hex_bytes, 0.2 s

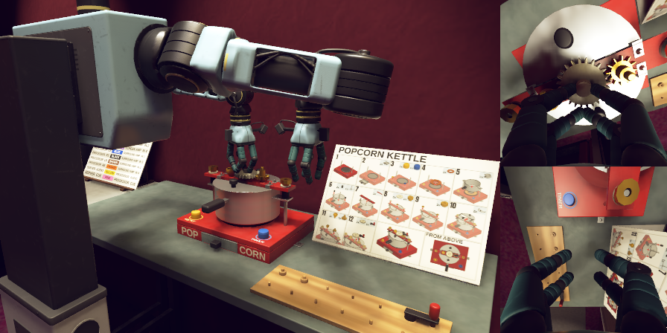R 139 250 881, 0 100 -1, 58 0 81, 30, tips 19 -23 131, 19 22 131, -19 23 131, -19 -23 131. L -28 277 1057, 1 100 1, 51 0 -86, 14, tips 18 15 129, 19 -16 130, -19 -5 126, -19 5 126. Base. Camera 1301, 0 25 97, 100 1 0

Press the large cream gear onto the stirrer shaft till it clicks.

800800800800800800BB98008008008008008008008008008008008008037F78377F17F77FBFFF800800800800800800800800800800800800800800800
